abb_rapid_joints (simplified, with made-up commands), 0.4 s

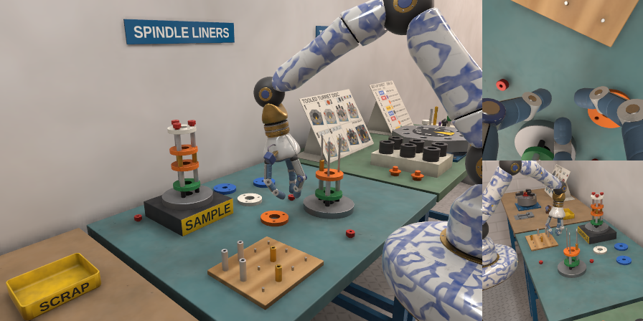R joints 4 30 26 100 -16 65 33, 464 105 946, -18 -9 -98, 98 -9 -17, 26, tips 0 -21 147, 18 11 147, -18 11 147. Torso joints 520. Base. Camera -78 755 1289, 71 -64 -29, -68 -73 -4
MoveAbsJ [3.9,29.8,26.1,100.2,-15.6,65.3,33.2], v10, fine, tool0;
g_MoveTo 26.1;
Set_thumb [0.0,-20.9,147.0];
Set_index [18.5,10.8,147.1];
Set_middle [-17.9,10.5,146.7];
Set_torso [519.6];
Set_base [0.0,0.0,0.0];

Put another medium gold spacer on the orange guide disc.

MoveAbsJ [-1.3,27.8,32.7,110.5,-18.2,50.7,35.2], v300, fine, tool0;
g_MoveTo 26.2;
Set_thumb [0.0,-20.3,146.9];
Set_index [18.4,10.8,147.1];
Set_middle [-18.0,10.6,146.7];
Set_base [0.0,-0.1,0.0];
